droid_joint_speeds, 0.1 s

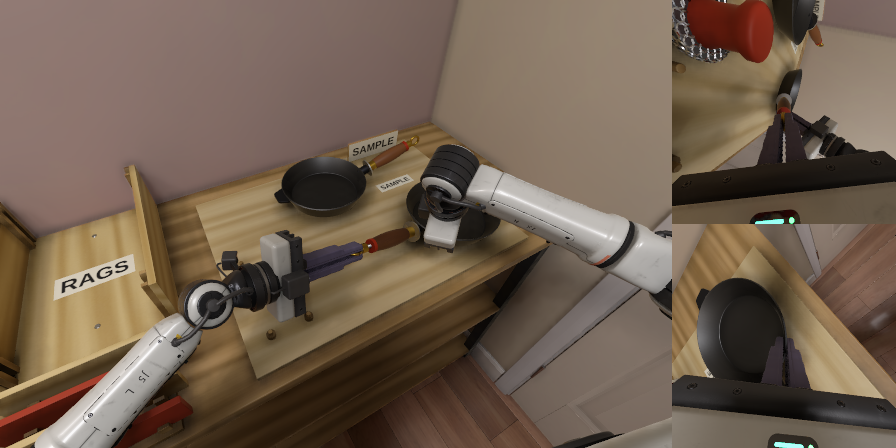R joints 45 47 -52 102 -144 100 168, 506 -358 39, 24 -36 -90, -73 55 -41, 5. L joints 29 15 -51 90 -106 31 68, 490 -152 89, 31 -91 -26, 44 -10 89, 5. Torso joints 371. Head -16 46. Camera 147 -22 541, 67 -19 -72, -27 -96 0

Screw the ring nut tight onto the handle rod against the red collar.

[0.00, 0.00, 0.00, 0.00, 0.00, 0.00, 0.00, 1.00, 0.02, -0.03, -0.01, -0.04, 0.00, 0.00, -0.01, 1.00, 0.000, 0.00, 0.00]
